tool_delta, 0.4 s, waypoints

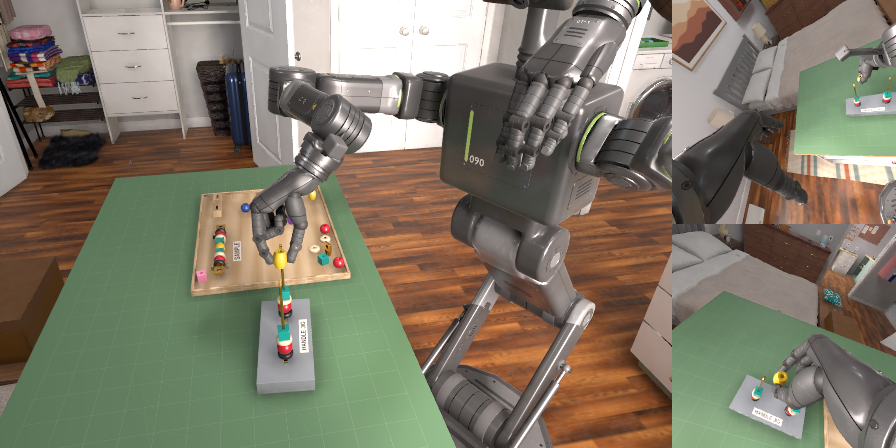R -90 422 623, 3 95 -31, -100 0 -9, 9, tips 15 29 124, 16 61 126, 6 45 63, -10 43 56, -22 42 51. L 233 205 539, 0 100 0, 77 0 64, 96, tips 15 12 123, 21 -106 124, 4 -106 125, -13 -107 122, -28 -104 102. Base. Camera 643, 0 51 86, 100 0 0

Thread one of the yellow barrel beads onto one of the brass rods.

R519501511500500500491t502513496i501489496m500500500r500500500l501499500 L499500500 B500500500
